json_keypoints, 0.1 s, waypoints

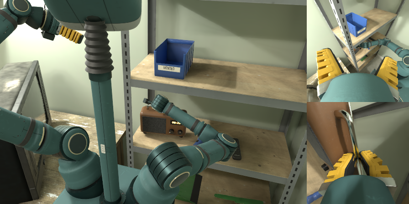R 631 -12 195, 83 11 -55, 55 8 83, 9. L 271 224 658, 70 -57 -44, -69 -69 -21, 87. Camera -513 -302 875, 84 26 -49, 30 -95 1
{"right": {"points": [531.6, -25.3, 261.1, 622.7, -13.2, 182.7, 638.5, -11.0, 206.6]}, "left": {"points": [187.1, 291.5, 710.8, 233.5, 186.7, 646.7, 307.7, 260.4, 668.9]}}

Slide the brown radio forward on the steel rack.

{"right": {"points": [511.5, -23.9, 261.5, 604.7, -17.3, 185.3, 617.5, -16.2, 204.7]}, "left": {"points": [186.0, 291.7, 712.0, 232.5, 186.8, 647.9, 306.6, 260.6, 670.3]}}
